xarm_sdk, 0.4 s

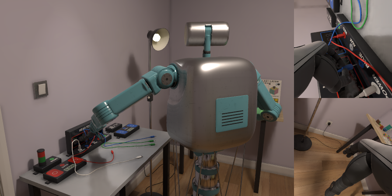R 367 -360 -12, 0 0 -100, 100 0 0, 96, tips 15 -12 123, 21 106 124, 4 106 125. L 485 554 75, 41 65 -64, -82 57 5, 1, tips 19 -34 107, 18 -56 109, 6 -45 63. Base. Camera -921 712 657, 90 -37 -23, -38 -92 -1
right.set_servo_cartesian([366.8, -359.6, -12.0, -180.0, 0.0, 90.0])
right.set_gripper_position(850)
right.move_thumb(15.1, -12.0, 123.1)
right.move_index(21.2, 105.6, 124.3)
right.move_middle(4.1, 106.3, 125.3)
left.set_servo_cartesian([485.4, 553.5, 75.2, 175.5, 49.9, -128.3])
left.set_gripper_position(11)
left.move_thumb(18.9, -34.1, 107.3)
left.move_index(18.5, -56.1, 108.6)
left.move_middle(6.4, -44.6, 62.6)
base.move(0.0, 0.0, 0.0)

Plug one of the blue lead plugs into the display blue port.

right.move_thumb(15.0, -12.0, 123.1)
left.set_servo_cartesian([485.1, 553.9, 72.2, 175.1, 49.9, -128.5])
left.set_gripper_position(0)
left.move_thumb(20.8, -60.0, 88.9)
left.move_index(24.8, -32.2, 88.7)
left.move_middle(6.5, -44.6, 62.5)
base.move(-0.1, 0.1, 0.0)
